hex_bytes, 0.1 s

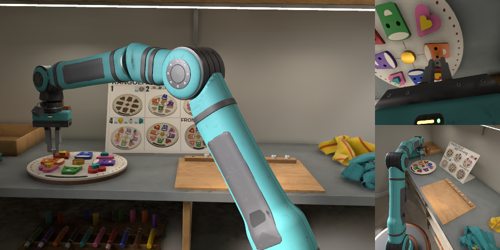R -425 338 1315, 0 100 0, -100 0 -3, 15. Camera 404, 0 19 98, 100 -2 0

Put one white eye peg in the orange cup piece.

7FF80181F8008008C7DF2
